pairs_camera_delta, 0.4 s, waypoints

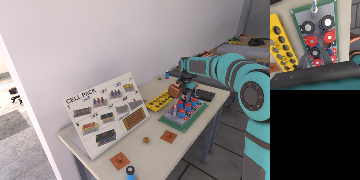R 306 55 987, 5 88 46, 73 28 -62, 40. Base. Camera 605, -5 -88 -46

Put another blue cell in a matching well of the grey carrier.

position x=-44 y=-48 z=-18 rotation rx=+0.7 ry=+14.9 rz=+7.7 | base forward=+0 left=+0 turn_left=+0.0
